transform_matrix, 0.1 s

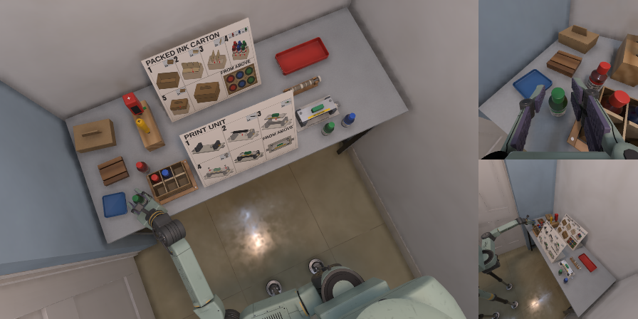R 775 492 105, 73 40 -56, 48 -88 0, 44. Base. Camera 504 200 1295, 20 -10 -97, -43 -90 0
matrix: 0.490 0.478 0.728 0.775 0.268 -0.878 0.397 0.492 0.829 0.001 -0.559 0.105; gripper: 0.044
base: 0.000 0.000 0.000

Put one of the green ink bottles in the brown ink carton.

matrix: 0.490 0.479 0.728 0.779 0.267 -0.878 0.397 0.494 0.830 0.000 -0.558 0.100; gripper: 0.038
